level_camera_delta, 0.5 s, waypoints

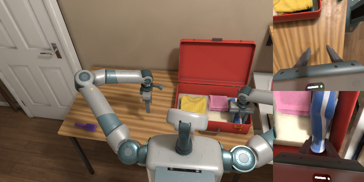R 501 1255 871, 3 100 -1, 97 -3 -22, 56. L -48 1138 953, -1 100 0, -17 0 -99, 70. Base. Camera 2050, -8 72 69, 99 11 0

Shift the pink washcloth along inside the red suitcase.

R491446508499500498504 L500500500500500500500
